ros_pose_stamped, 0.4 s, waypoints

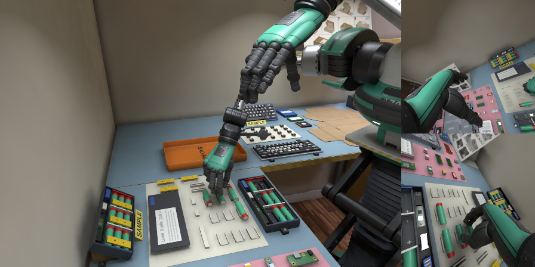R 503 -210 54, 0 -1 -100, 87 50 0, 26, tips 15 26 125, 24 67 125, 7 67 126, -10 40 66, -21 39 59. L 519 -10 408, 0 0 -100, -100 0 0, 96, tips 15 12 123, 21 -106 124, 4 -106 125, -13 -107 122, -28 -104 102. Base. Camera 833 347 531, -39 -82 -41, -90 44 -3
right_pose: {position: {x: 0.5028, y: -0.2095, z: 0.0536}, orientation: {x: 0.500, y: 0.866, z: -0.001, w: 0.003}}
right_gripper: {position: 0.0256}
right_thumb: {thumb_x: 0.0148, thumb_y: 0.0265, thumb_z: 0.1247}
right_index: {index_x: 0.0238, index_y: 0.0670, index_z: 0.1254}
right_middle: {middle_x: 0.0068, middle_y: 0.0670, middle_z: 0.1255}
right_ring: {ring_x: -0.0098, ring_y: 0.0401, ring_z: 0.0658}
right_little: {little_x: -0.0210, little_y: 0.0393, little_z: 0.0594}
left_pose: {position: {x: 0.5188, y: -0.0095, z: 0.4084}, orientation: {x: -0.707, y: 0.707, z: 0.000, w: 0.000}}
left_gripper: {position: 0.0960}
left_thumb: {thumb_x: 0.0150, thumb_y: 0.0120, thumb_z: 0.1231}
left_index: {index_x: 0.0211, index_y: -0.1057, index_z: 0.1242}
left_middle: {middle_x: 0.0040, middle_y: -0.1062, middle_z: 0.1253}
left_ring: {ring_x: -0.0126, ring_y: -0.1069, ring_z: 0.1215}
left_little: {little_x: -0.0281, little_y: -0.1044, little_z: 0.1022}
base: {forward: 0.0000, left: 0.0000, turn_left: 0.000}

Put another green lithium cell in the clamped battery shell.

right_pose: {position: {x: 0.5362, y: -0.2279, z: 0.0491}, orientation: {x: 0.739, y: 0.674, z: -0.003, w: 0.003}}
right_gripper: {position: 0.0258}
right_thumb: {thumb_x: 0.0149, thumb_y: 0.0257, thumb_z: 0.1247}
right_index: {index_x: 0.0238, index_y: 0.0665, index_z: 0.1254}
right_middle: {middle_x: 0.0067, middle_y: 0.0667, middle_z: 0.1255}
right_ring: {ring_x: -0.0099, ring_y: 0.0407, ring_z: 0.0656}
right_little: {little_x: -0.0216, little_y: 0.0393, little_z: 0.0598}
left_pose: {position: {x: 0.5188, y: -0.0094, z: 0.4082}, orientation: {x: -0.707, y: 0.707, z: 0.000, w: 0.000}}
base: {forward: 0.0001, left: -0.0001, turn_left: 0.000}
